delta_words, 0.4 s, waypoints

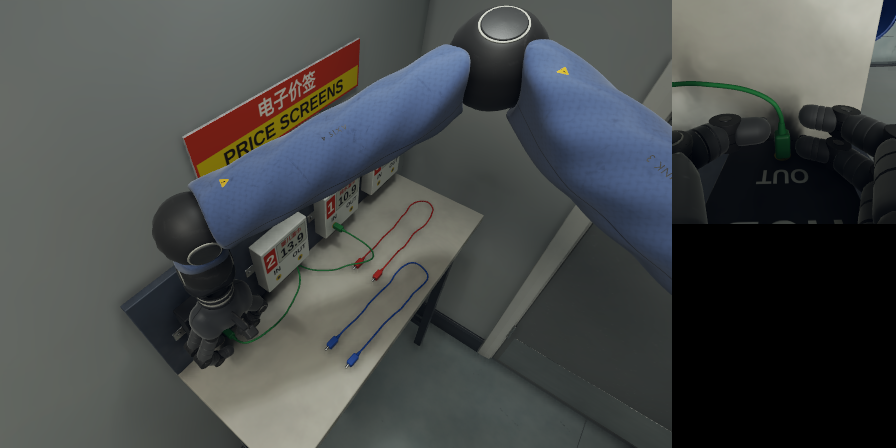R -201 707 329, -5 100 3, -69 -1 -73, 22, tips 0 -23 158, 15 22 160, -15 22 160. Camera 1597, 0 75 67, 100 0 0

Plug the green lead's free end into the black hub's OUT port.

R right 10 up 15 near 5 tipaway 0 open 1t500501500i500499500m500502500
